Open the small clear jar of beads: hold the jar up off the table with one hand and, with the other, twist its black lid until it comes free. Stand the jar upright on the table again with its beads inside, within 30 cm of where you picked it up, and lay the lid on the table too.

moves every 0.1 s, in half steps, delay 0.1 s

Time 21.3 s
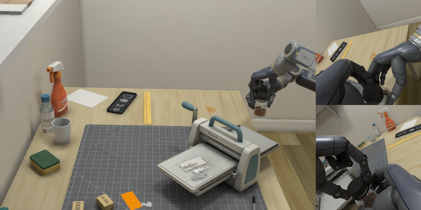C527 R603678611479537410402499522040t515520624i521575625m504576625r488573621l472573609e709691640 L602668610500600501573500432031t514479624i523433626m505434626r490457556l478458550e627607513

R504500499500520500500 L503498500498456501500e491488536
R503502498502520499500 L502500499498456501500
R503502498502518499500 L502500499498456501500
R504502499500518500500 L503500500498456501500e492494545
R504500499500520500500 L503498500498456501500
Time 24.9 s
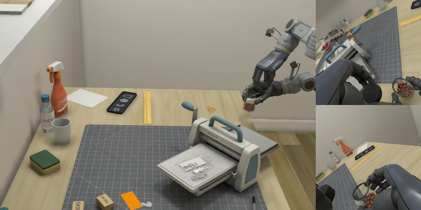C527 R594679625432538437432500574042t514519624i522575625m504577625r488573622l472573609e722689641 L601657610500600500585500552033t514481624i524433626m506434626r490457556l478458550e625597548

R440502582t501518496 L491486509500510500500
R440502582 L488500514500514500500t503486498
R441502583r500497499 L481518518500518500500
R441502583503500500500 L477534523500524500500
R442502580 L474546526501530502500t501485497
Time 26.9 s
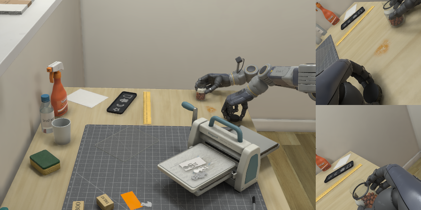C527 R553696679431539439433497574042t515520624i521576625m504577625r487573622l472573609e676680654 L582704630500600500598500481033t515481624i523433626m506434626r490457556l478458550e624624552

L500504497
hold
hold
Rt500509499i500495500m500498500r500499500 Lt501490499i499506499m500503499
Rt500501500i500500501m500499500r500500501 Lt500499500i500499500m500500501
Rt500499500i500501500m500502500r500502500l500502500 Lt500501500i500498500m500498500
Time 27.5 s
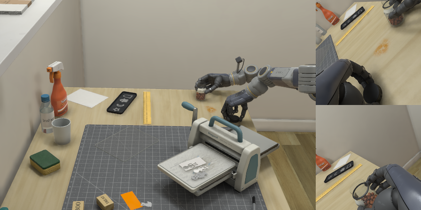C527 R554696679431539439433497574043t515519624i522577626m504577625r487573622l472573609e676680654 L582704630499600500598501481034t515482624i523433626m506435626r490457556l478458550e625625552

Rt500498500i500502500m500503500r500503500l500503500 Lt500502500i500497500m500497500
Rt500497500i500504500m500504500r500504499l500505500 Lt500503500i500496500m500495500
Rt499491500i500508500m500507500r500510500l500512500 Lt500507500i500488500m500487500r500501502l500501501
Rm500504500l501508500 Lt500508500i500486500m500484500r500504504l500501503
Ri499502500l501504500 Lt500507499i500487499m501486499r500501505l501502506
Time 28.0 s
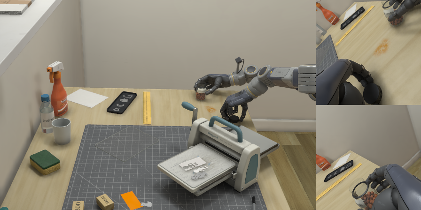C527 R554697678431539439433497574056t515512625i522584626m504583626r487582622l472583609e676680654 L582704630500600500598500481047t515487624i523426626m506426625r490458557l478459551e625625552

Rt500498500l500502500 Li500491499m501491499r500501503l500501504
Lt500497500i500496500m501496500r500500507l501502506
Lt500490500i500505500m500504500r500501505
Lt501484499i500509500m500509500r500500501l501500500
Lt501480498i500512499m500511499r500500497
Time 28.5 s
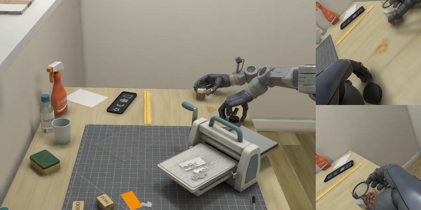C527 R554697678431539439433497574060t515509624i521584626m504584626r487585622l472587609e676680654 L582705630500600500598500481054t515487624i523419625m506418625r490460565l479461559e625625552

Lt501484498i500509500m500508499
R507496503t500492500i500509500m500509500r500509500l500508498 L502494499t500494499i500503500m500502499
R515490511t500485500i500515500m500516500r500514500l500513496 L503482498t500508502i500494501m500492501r500500501l500500501
R527484520i500514499r500513500 L503464498t500522502i500484501m500483502r500500502l500500502
R536476526i500507499 L507448495t500525501i500482500m500481501r500499503
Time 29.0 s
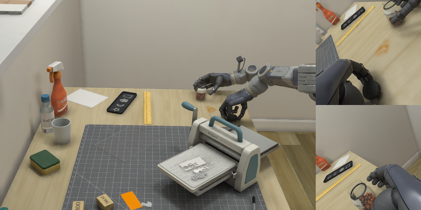C527 R556696680431539439433497574083t515498625i521596626m504596626r487596622l472597606e677681655 L582702629500600500598500482043t515479624i524421626m507421625r490460563l479461557e624624552

R543468533l500502499 L512438489r500500502l500500502e494462485
R549462539 L522430482r500500502e493452476
R547458538 L525434477
R539462531 L527446476
R528466522 L523458481
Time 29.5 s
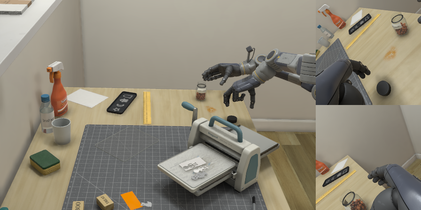C527 R567687690431539439433497574091t515494624i521600625m504600626r487600622l472600605e682683656 L586685626499600500598501481081t515501624i524405625m507405625r490460566l479461559e623614545

R519474513 L517472486
R513484508 L510484490
hold
L503498498
R500498497
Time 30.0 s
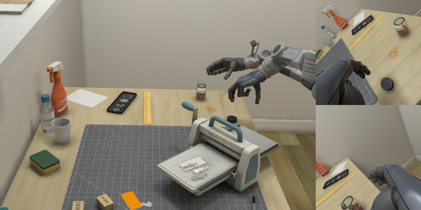C527 R571682694431539439433497574091t515494624i521600625m504600626r487600622l472600605e683683657 L589680623500600500598500481081t515501624i524405625m507405625r490460566l479461559e623610541

hold
hold
hold
hold
hold
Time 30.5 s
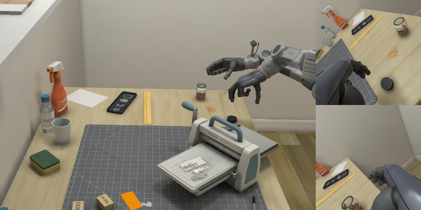C527 R571682694431539439433497574091t515494624i521600625m504600626r487600622l472600605e683683657 L589680623500600500598500481081t515501624i524405625m507405625r490460566l479461559e623610541

hold
hold
hold
hold
hold
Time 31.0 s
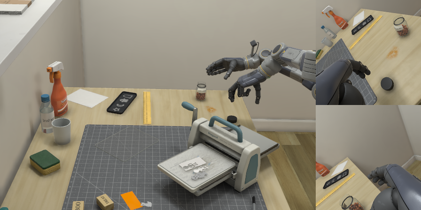C527 R571682694431539439433497574091t515494624i521600625m504600626r487600622l472600605e683683657 L589680623500600500598500481081t515501624i524405625m507405625r490460566l479461559e623610541

done
